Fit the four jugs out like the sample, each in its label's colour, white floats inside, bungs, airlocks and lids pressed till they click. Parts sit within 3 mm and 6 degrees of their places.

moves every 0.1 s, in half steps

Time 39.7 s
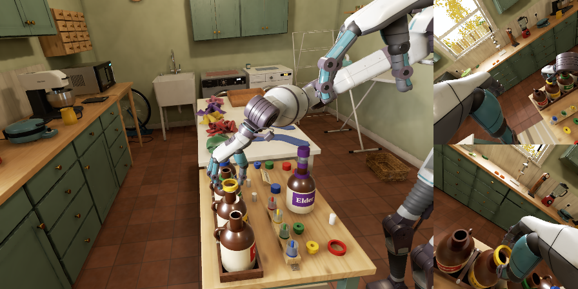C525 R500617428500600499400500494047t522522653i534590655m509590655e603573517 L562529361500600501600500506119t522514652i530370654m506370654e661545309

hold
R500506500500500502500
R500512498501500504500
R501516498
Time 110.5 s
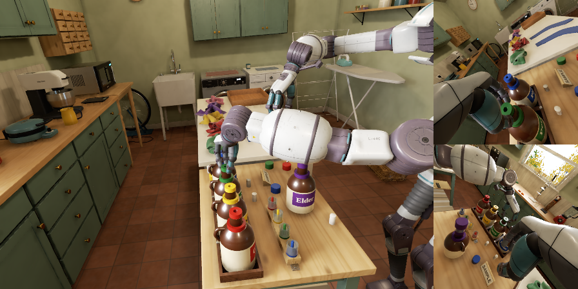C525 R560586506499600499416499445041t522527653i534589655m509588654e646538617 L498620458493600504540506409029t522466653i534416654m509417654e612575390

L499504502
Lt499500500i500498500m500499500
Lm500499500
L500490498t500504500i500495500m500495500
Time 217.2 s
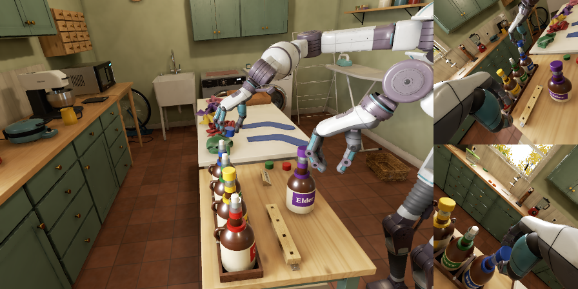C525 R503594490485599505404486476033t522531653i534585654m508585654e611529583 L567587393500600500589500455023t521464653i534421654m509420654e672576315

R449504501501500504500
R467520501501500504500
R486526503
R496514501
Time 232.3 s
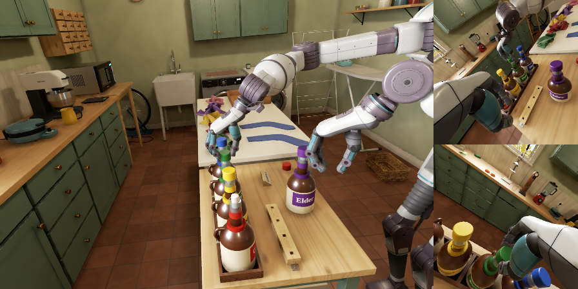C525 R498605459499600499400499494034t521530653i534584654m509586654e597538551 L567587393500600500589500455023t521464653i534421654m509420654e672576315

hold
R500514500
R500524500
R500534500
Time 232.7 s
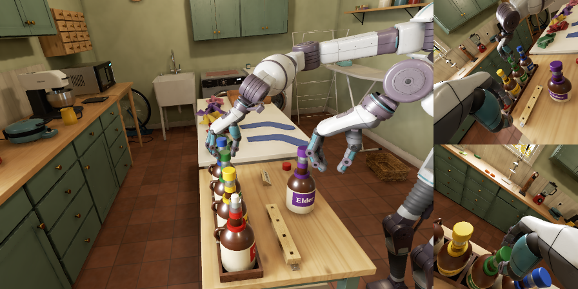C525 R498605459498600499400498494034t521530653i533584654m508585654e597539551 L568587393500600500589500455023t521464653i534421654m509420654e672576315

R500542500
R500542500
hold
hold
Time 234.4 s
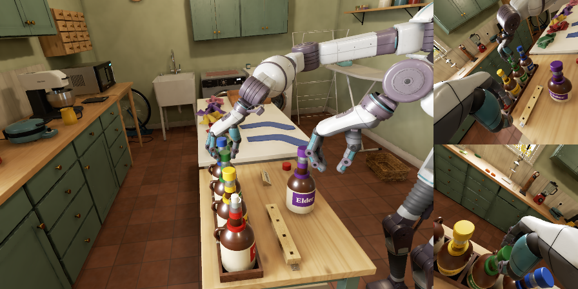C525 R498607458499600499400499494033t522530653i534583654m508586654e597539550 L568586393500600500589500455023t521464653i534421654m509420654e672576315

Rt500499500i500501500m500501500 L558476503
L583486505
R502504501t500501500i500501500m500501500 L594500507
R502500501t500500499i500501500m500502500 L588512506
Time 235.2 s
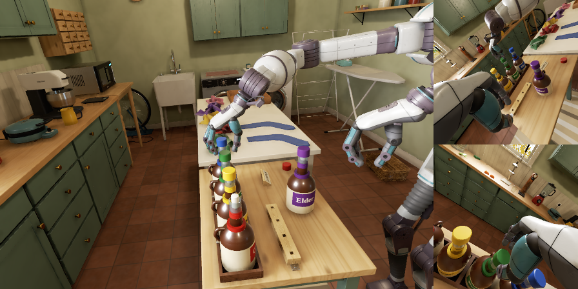C525 R498599459498600499400498494054t522521653i533595654m508596654e597536552 L592586395500600500589500455023t521464653i534421654m509420654e690569305

R540460540500496498500t500498501m501501501e516472560
R557480559e527484582 L500502500
R573508576500496498500m500499500e538502596
R580526580500496498500e548510600
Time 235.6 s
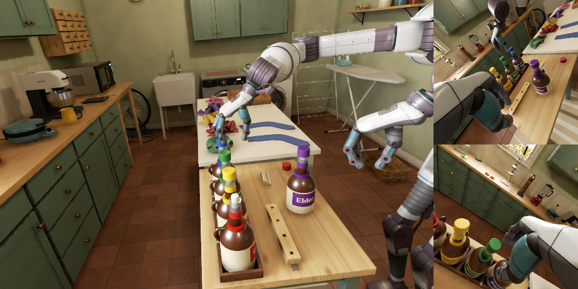C525 R509594469499600499400498492058t522519653i534597655m509597655e602532567 L592587394500600500589500455023t521464653i534421654m509420654e691569305

R580540582500496498500e552514599
R580548578500496498500e554518592
R577556577501494498500e557520587
R577556575e560518583
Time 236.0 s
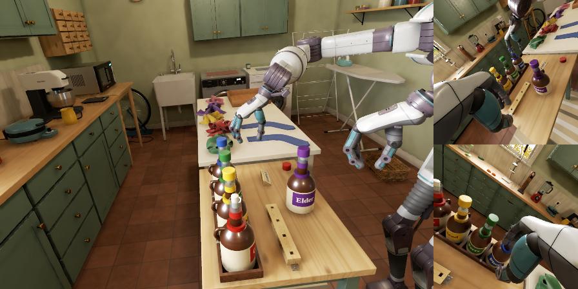C525 R525602485498600499401498489058t522519653i534597655m509597655e614536586 L592587395500600500589500455023t521464653i534421654m509420654e691569305

R575558575500494498500e563518578
R575562575500494498500e567520575
R572562572500494498500e568518571
R574566571500496498500e568518564
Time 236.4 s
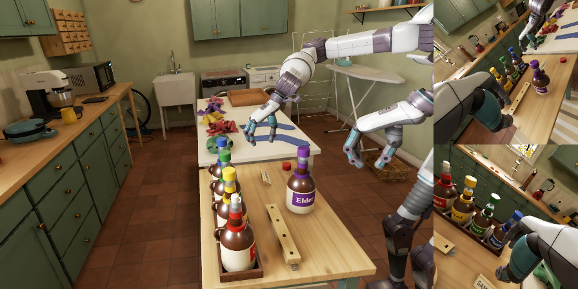C525 R540614500498600499401498485058t522519653i534597655m509597655e627539602 L592587395500600500589500455023t521464653i534421654m509420654e691569305

R571568570500496498500e570518562
R570566570500494498500e571514558
R569570568500494498500e569514552
R569572568e568512548
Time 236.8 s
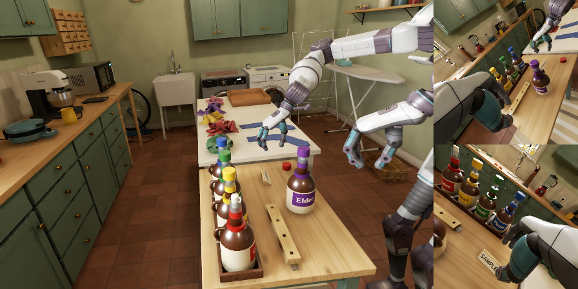C525 R555628514499600499402499481058t522519653i534597655m509597655e642543613 L592587394500600500589500455023t521464653i534421654m509420654e691569305

R567574567500496500500
R566576565500496500500
R564578563500496500500
R559576558500496498500
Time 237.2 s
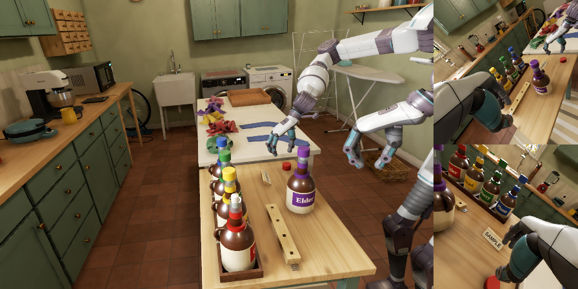C525 R568643527498600499402498478058t522519653i534597655m509597655e655545621 L592587395500600500589500455023t521464653i534421654m509420654e691569305

R545568545
R530554530500498500500
R516534515
R508520506
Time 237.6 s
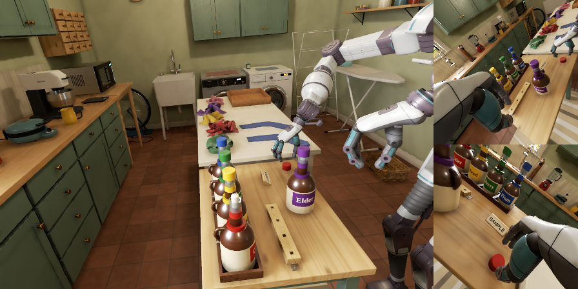C525 R575655534499600499403499477058t522519653i534597655m509597655e662548624 L592587395500600500589500455023t521464653i534421654m509420654e691569305

R502510501
Re493496497
hold
hold
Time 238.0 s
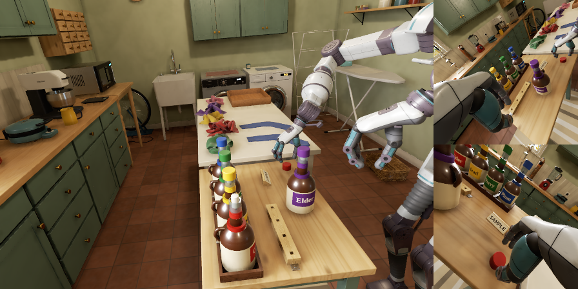C525 R575656534499600499403499477058t522519653i534597655m509597655e661547624 L592587395500600500589500455023t521464653i534421654m509420654e691569305

hold
hold
R498518500t500502500i500497500m500498500
R498538500t500505500i500494500m500495500
R500548500m500495500
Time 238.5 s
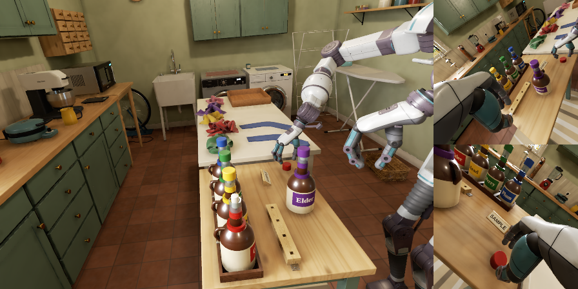C525 R575659534499600500403499477054t522520654i534594655m509595655e660549623 L592587394500600500589500455023t521464653i534421654m509420654e691569305

R500542498t500505500i500494500m500495500
R498530500t500504500i500494500m500495500
R502520500t499504500i500494500m500495500
Rt499504500i500494500m500495500
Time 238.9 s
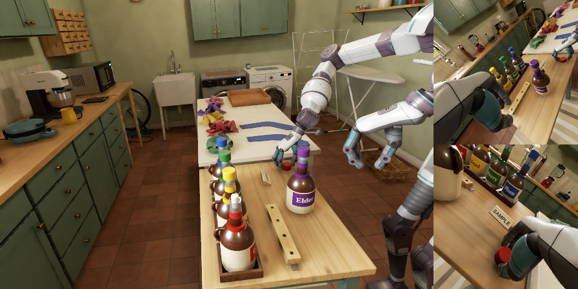C525 R575666534499600499403499477041t522526654i534587655m509589655e659553621 L592587395500600500589500455023t521464653i534421654m509420654e691569305

Rt500505500i500494500m500495500
Rt500500499i500499500m500495500
Rt500502499i500497499m500499499
Rt501514497i499492498m500495498
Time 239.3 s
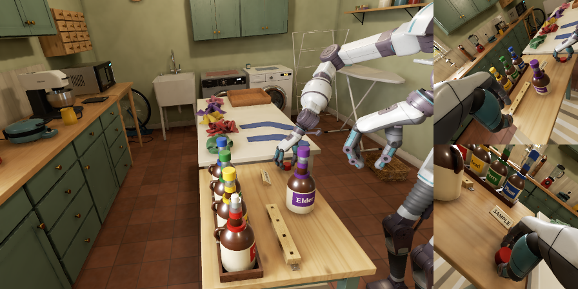C525 R575666534499600499403499477038t521525653i534584655m509585655e659553621 L592587394500600500589500455023t521464653i534421654m509420654e691569305

Rt502527494i498487496m499491496
Rt503531492i498485496m499488496
Rm499487495
Ri498484495
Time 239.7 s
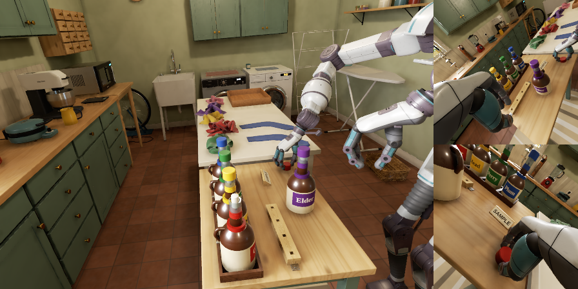C525 R575666534499600499403499477034t520529653i534583655m508585654e659553621 L592587395500600500589500455023t521464653i534421654m509420654e691569305

hold
Rt504526493i497486496m500489496
R498488499t504523495i497487497m500490497
R497468495
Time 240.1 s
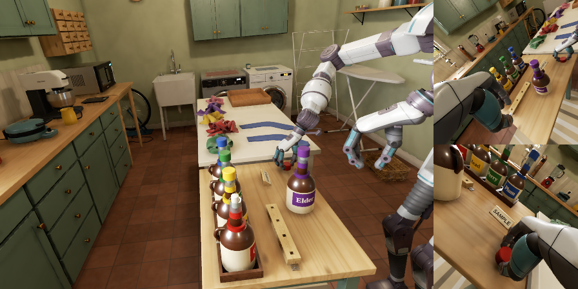C525 R575666534499600499403499477034t520529653i534583655m508584654e659553622 L592587395500600500589500455023t521464653i534421654m509420654e691569305

R489444480 L500500500
R478428456e474478494
R466422434502500501500t504525494i498486496e454484480
R461426419e444492470
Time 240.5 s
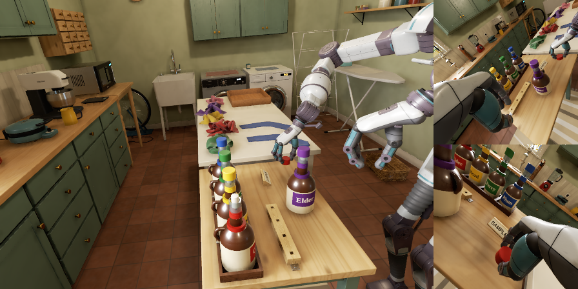C525 R571653527498600500403498477034t520529653i534583655m508584654e655549620 L592587395500600500589500455023t521464653i534421654m509420654e691569305

R455430412501500504500t504523494e438498461
R457436409t504525494e432500454
R457440409501500504500t504523494e429500449
R454440408
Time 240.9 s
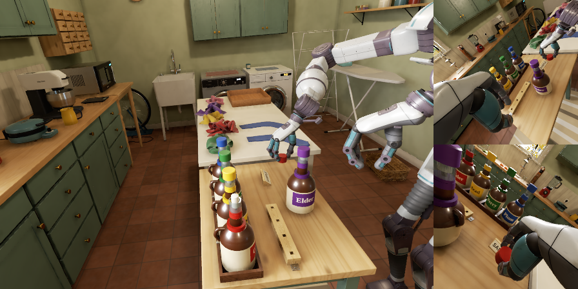C525 R562639509496600500403496477034t520529653i534583655m508584654e642549612 L592587395501600500589500455023t521464653i534421654m509420654e691569305

R454442406503498503500
R453446404503498503500
R451446404501500504500e427494431
R453448404501500504500e430490426 L500500500
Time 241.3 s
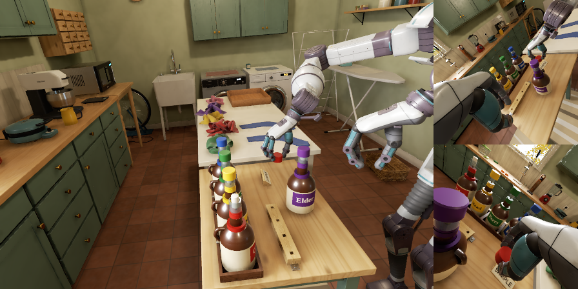C525 R552628489494600501403495476034t520529653i534583655m508584654e627549599 L592587395500600500589500455023t521464653i534421654m509420654e691569305

R453448404501500506500e433490421
R453448402501500506500e436490418
R453452404501500504500e438490416
R451454403501500504500e441490413
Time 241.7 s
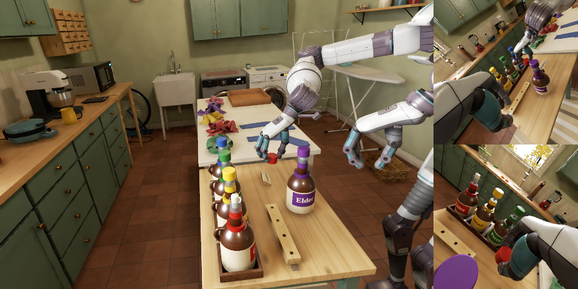C525 R543618470492600502403492476034t520529653i534583655m508584654e613547583 L592588395501600500589499455023t521464653i534421654m509420654e691569305

R451452403501500506500e446488410
R452454400t504525494e449486405
R452456400501500506500e453484404
R452460400t505528492i498484495m500488496e459486401
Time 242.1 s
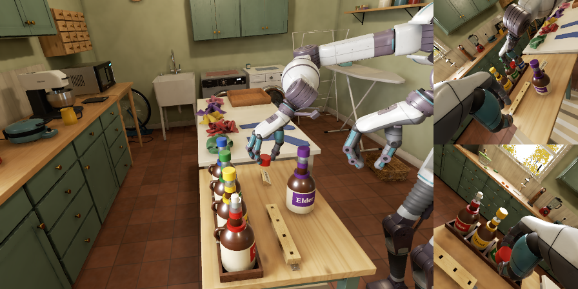C525 R532609450489599503403490476034t521529653i534583655m508584654e602544564 L592587395501600500589500455023t521464653i534421654m509420654e691569305

R450460401501500506500t505531490i497482494m500487495e463484400
R450458401t505533490m500486495e468482397
R452466400501500504500e471486394
R450464399501500506500e477484392
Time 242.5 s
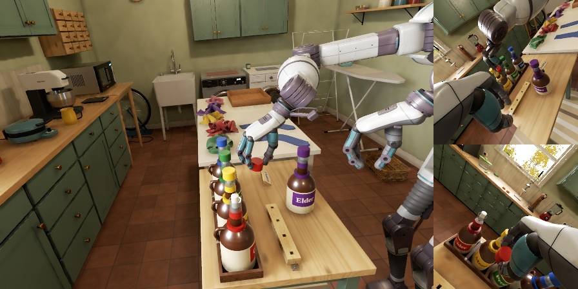C525 R522600430487599504403489476034t521529653i534583655m509584654e595540543 L592587395500600500589500455023t521464653i534421654m509420654e691569305

R450468397e482486387
R450470397e488486386
R450476397499500504500e495488382
R450486399501500506500e501494379
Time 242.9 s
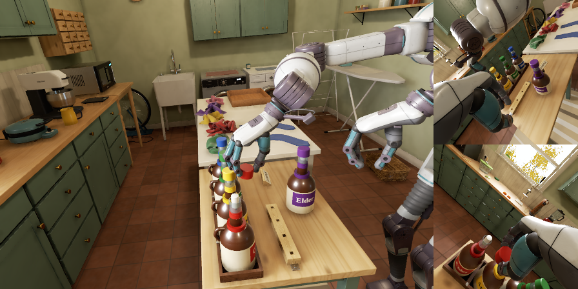C525 R512594409486599505404488477034t521529653i534583655m509584654e592537519 L592587395501600500589499455023t521464653i534421654m509420654e691569305

R455500412e505500390
R466516434e509508416
R479520462499500504500
R490516484
